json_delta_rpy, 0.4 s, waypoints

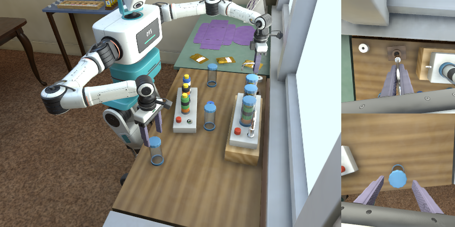R 342 -367 163, 0 0 -100, -8 -100 0, 80. L 615 259 177, 0 0 -100, 37 -93 0, 9. Base. Camera 795 -985 946, -38 65 -66, 89 45 -7

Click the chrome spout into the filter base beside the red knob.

{"right": {"position": {"x": -0.2, "y": 0.1, "z": -0.3}}, "left": {"position": {"x": -91.1, "y": -86.7, "z": 11.8}, "rotation": {"roll": -0.5, "pitch": 0.8, "yaw": 25.5}, "grip": 0.00}, "base": {"forward": -0.2, "left": 0.0, "turn_left": 0.0}}
